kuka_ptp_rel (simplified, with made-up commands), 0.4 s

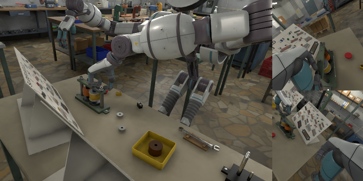R joints 11 79 46 115 92 -79 -1, 573 -532 202, 0 0 -100, 94 35 0, 44, tips 21 26 153, 30 90 155, 6 90 154. L joints 147 31 -116 108 100 -36 12, 692 -67 112, -2 1 -100, -46 89 1, 5, tips 25 -40 133, 27 -77 135, 8 -55 92. Torso joints 349. Base. Camera 1152 532 514, -67 -57 -47, -67 74 7

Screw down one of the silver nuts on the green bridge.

R: PTP_REL {A1 0.01, A2 0.08, A3 -0.02, A4 0.00, A5 0.02, A6 0.02, A7 0.05}
L: PTP_REL {A1 -2.56, A2 0.03, A3 5.03, A4 5.65, A5 -25.29, A6 -14.50, A7 42.79}
L: GRIP(5.2)
